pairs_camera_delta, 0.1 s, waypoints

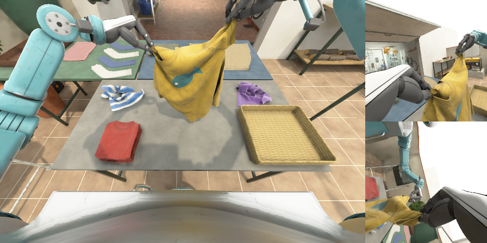R 133 -293 340, -59 2 80, -80 0 -59, 0, tips 15 38 125, 22 48 125, 5 48 125. L -104 -244 408, 70 40 59, -38 91 -15, 0, tips 13 -46 123, 22 -49 125, 4 -44 124. Base. Head 0 56. Camera 1432, 0 -56 -83

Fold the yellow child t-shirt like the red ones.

R: position x=+12 y=-9 z=+24 rotation rx=-4.1 ry=+1.8 rz=+6.7 thumb thumb_x=+5 thumb_y=+38 thumb_z=-21 index index_x=-5 index_y=-26 index_z=-15 middle middle_x=+0 middle_y=-12 middle_z=-7 | L: position x=+6 y=-23 z=+2 rotation rx=+5.0 ry=-3.7 rz=-1.8 thumb thumb_x=+6 thumb_y=-33 thumb_z=-20 index index_x=-5 index_y=+27 index_z=-14 middle middle_x=+1 middle_y=+11 middle_z=-7 | base forward=+0 left=+0 turn_left=+0.0 | head pan=+0.8 tilt=-1.1
